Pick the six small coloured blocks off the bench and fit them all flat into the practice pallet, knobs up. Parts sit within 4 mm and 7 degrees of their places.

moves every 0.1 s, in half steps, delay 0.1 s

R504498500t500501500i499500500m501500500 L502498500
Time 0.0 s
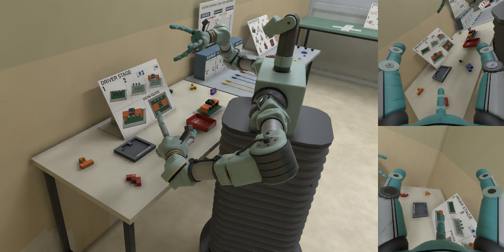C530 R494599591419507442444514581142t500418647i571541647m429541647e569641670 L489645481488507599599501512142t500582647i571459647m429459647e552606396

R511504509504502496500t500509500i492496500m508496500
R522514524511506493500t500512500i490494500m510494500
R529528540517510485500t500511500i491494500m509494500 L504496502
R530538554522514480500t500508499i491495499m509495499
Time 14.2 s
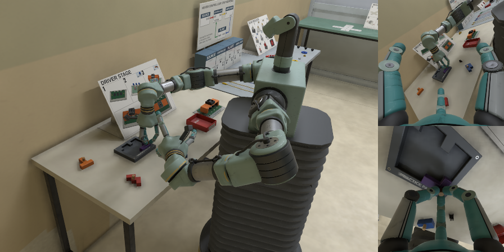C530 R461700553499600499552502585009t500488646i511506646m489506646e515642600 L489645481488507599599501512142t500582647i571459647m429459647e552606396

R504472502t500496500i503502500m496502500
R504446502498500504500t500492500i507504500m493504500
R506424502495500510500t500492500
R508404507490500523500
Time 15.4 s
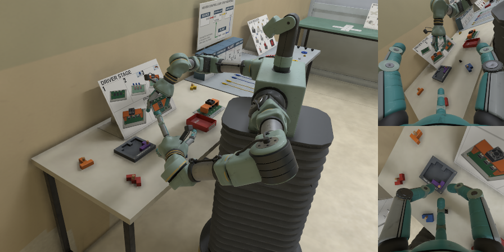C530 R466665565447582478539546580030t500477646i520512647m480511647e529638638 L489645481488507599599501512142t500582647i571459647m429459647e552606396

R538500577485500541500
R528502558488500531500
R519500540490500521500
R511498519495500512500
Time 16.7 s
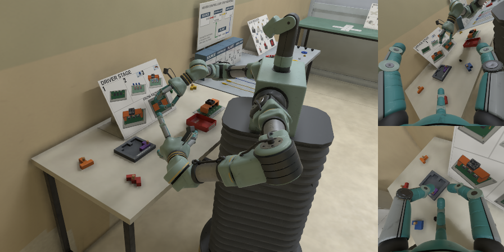C530 R472664578425558467519566573030t500477646i520512647m480512647e549654655 L491645479485507599599501515142t500582647i571459647m429459647e557606395

B491490564
B491489569
B490488570
B491489567
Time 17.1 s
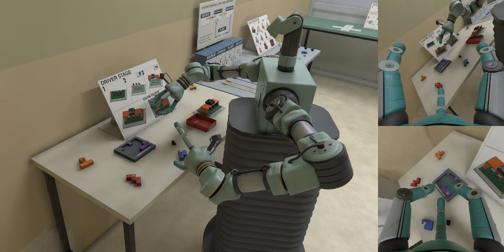C530 R471664556433558453503566575030t500477646i520512647m480512647e529654646 L510644462465507594594501535142t500582647i571459647m429459647e595606394

B492490560
B494492547
B495495532
B498498516
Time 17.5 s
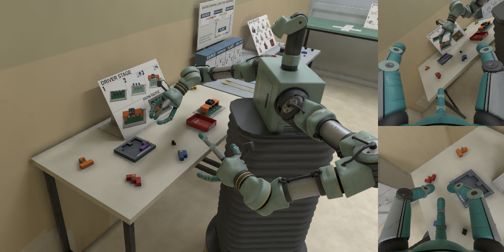C530 R473664540441558443492566575030t500477646i520512647m480512647e518654638 L525644453452507587588501548142t500582647i571459647m429459647e615606397

hold
hold
hold
hold
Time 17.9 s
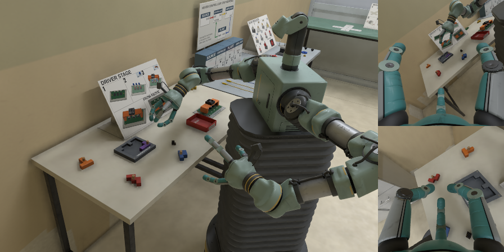C530 R473664536443558442490566575030t500477646i520512647m480512647e516654636 L528645451449507586586501551142t500582647i571459647m429459647e620606397

hold
hold
hold
hold
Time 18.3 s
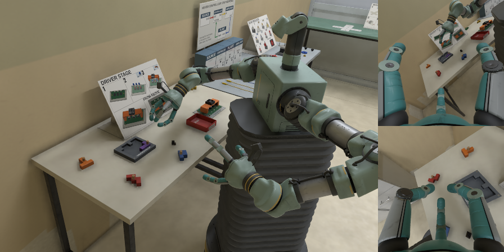C530 R473664537443558442490566575030t500477646i520512647m480512647e516654636 L528644451449507586586501551142t500582647i571459647m429459647e620606398

R512496521502500494500
R521494544507502488500
R523498566511506485500
R518506580515508481500
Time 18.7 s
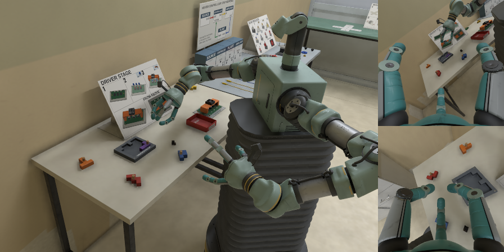C530 R475664541445562444494564577030t500477646i520512647m480512647e517652639 L528645451449507586586501551142t500582647i571459647m429459647e620606397

R511516595518514475500
R506520609518516471500
R507524619518520469500
R509522623519522467500
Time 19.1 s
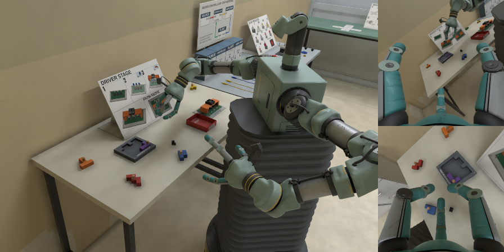C530 R477668559451576456510555583030t500477646i520512647m480512647e521645649 L528645451449507586586501551142t500582647i571459647m429459647e620606397

R514520625517524467500
R517518624515524465500
R520516626511526467500
R523514624509528467500
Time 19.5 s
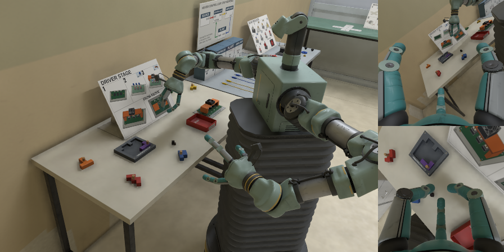C530 R479672583464588471533542585030t500477646i520512647m480511647e530639660 L528644451449507586586501551142t500582647i571459647m429459647e620606397

R527512624507530466500
R527510624505530466500
R529510625502532468500
R529508623500534470500
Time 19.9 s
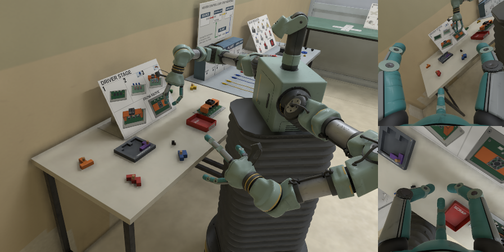C530 R484675606479596480556529577030t500477646i520512647m480511647e540634669 L528644451449507586586501551142t500582647i571459647m429459647e619606397

R531508623498536472500
R531508623496536474500
R529508623496536478500
R529506623496538480500
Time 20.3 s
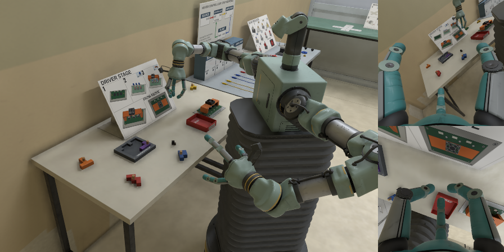C530 R490677629492598481577518562030t500477646i520512647m480511647e552630676 L528644451449507586586501551142t500582647i571459647m429459647e619606397

R529506623495538484500
R529506625493538485500
R529506625495538490500
R528506627495538492500
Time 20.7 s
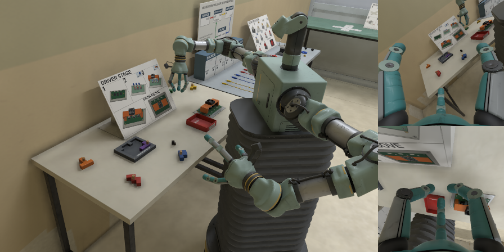C530 R495678652498598478591511540030t500477646i520512647m480511647e563627681 L528644451449507586586501551142t500582647i571459647m429459647e619606397

R528508627496538494500
R528508629498538496500
R532508627500536498500
R536508629502536500500
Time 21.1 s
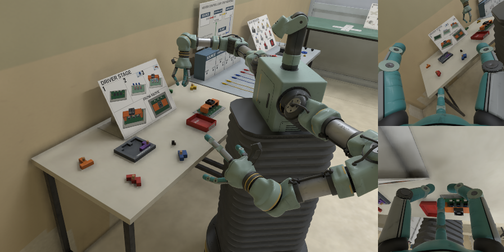C530 R499680676496597476598508516030t500477646i520512647m480511647e571624683 L528644451449507586586501551142t500582647i571459647m429459647e619606397

R540510627504534502500
R542510628506534502500
R547514622508532501500
R549516614510528499500
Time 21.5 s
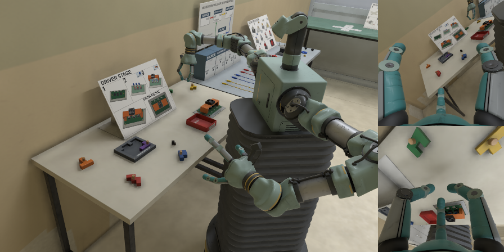C530 R506683700490597480599509494030t500477646i520512647m480511647e576622684 L528644451449507586586501551142t500582647i571459647m429459647e619606397

R546522602514524497500
R541526589517518493500
R533532573517512491500
R524536558517506487500
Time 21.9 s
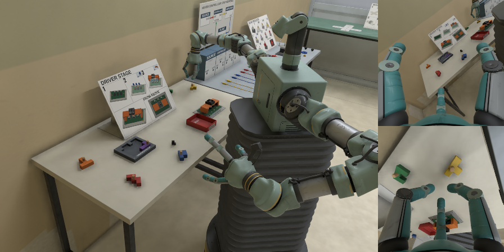C530 R514687719491599489598507481030t500477646i520512647m480512647e577622684 L528644451449507586586501551142t500582647i571459647m429459647e619606397

R511540539517500487500
R500540524515496485500
R499526512
R500510504504498494500
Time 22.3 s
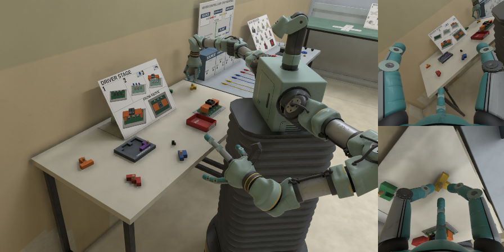C530 R516695726499600498598501481030t500477646i520512647m480512647e571626683 L528644451449507586586501551142t500582647i571459647m429459647e619606397

hold
hold
hold
hold
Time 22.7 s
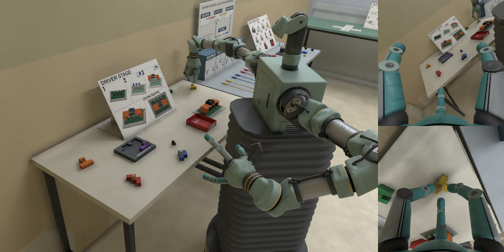C530 R516696727500600500598500481030t500477646i520512647m480511647e569628682 L528644451449507586586501551142t500582647i571459647m429459647e619606397

hold
R500498496
hold
hold
R502496498
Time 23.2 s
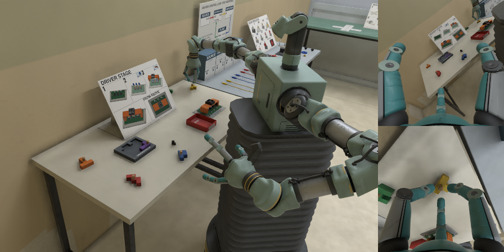C530 R516696727500600500598500481030t500477646i520512647m480512647e569628682 L528644451449507586586501551142t500582647i571459647m429459647e619606397

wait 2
R502514494
R503528492
R502534494
R500524496
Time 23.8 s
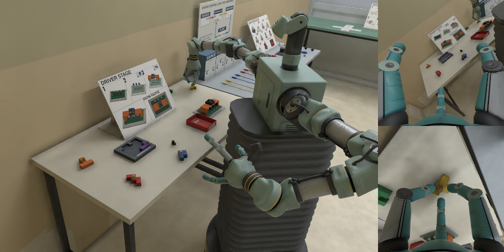C530 R516700726500600500598500481030t500477646i520512647m480512647e570628682 L528644451449507586586501551142t500582647i571459647m429459647e619606397

hold
R502502498
hold
R504496500
hold
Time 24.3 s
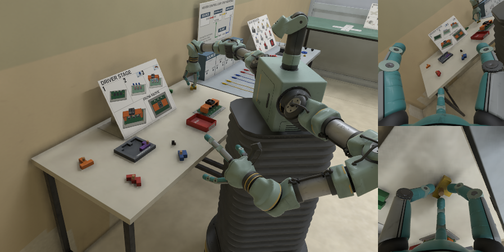C530 R516702726500600500598500481030t500477646i520512647m480512647e569629682 L528644451449507586586501551142t500582647i571459647m429459647e619606397

Rt500503501i496497500m504497500
Rt500511501i490494500m510494500
Rt500511501
Rt500504499i495497498m506497498
Rt500504499i497498499m503498499
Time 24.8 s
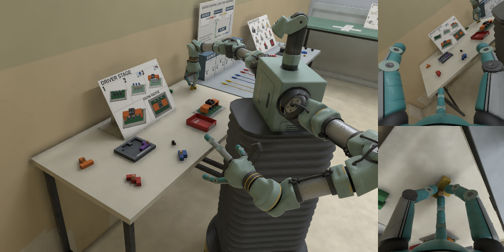C530 R516702726500600500598500481013t500485647i513508647m487507647e569629682 L528644451449507586586501551142t500582647i571459647m429459647e619606397

Ri498499500
Rt500504499i497498499m503498499
Rt500506497i492496496m508496496
R502494498t500506497i491495495m509495495
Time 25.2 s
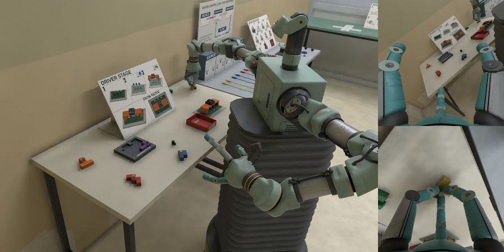C530 R516702726500600500598500481009t500488647i511506647m489506647e569629682 L528644451449507586586501551142t500582647i571459647m429459647e619606397

R502480498i492495495
R502462498
R500434496
R499410490
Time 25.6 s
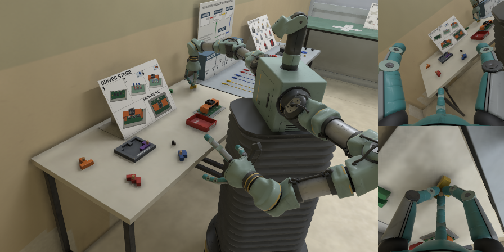C530 R516699726500600500598500481007t500488646i510506646m490506646e570628683 L528644451449507586586501551142t500582647i571459647m429459647e619606397

R492394475500502500500
R485390457500504500500
R471406430500506500500
R463426407500508500500
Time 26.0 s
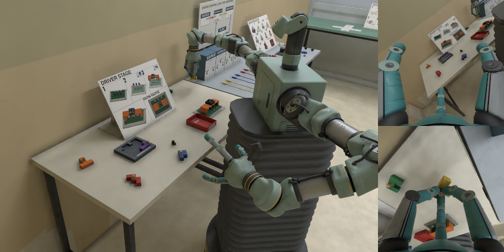C530 R514682722500600500598500480007t500488646i510506646m490506646e573624683 L528644451449507586586501551142t500582647i571459647m429459647e619606397

R456456390500508500500
R453478384500508500500
R453492382498508500500
R451498380498508500500
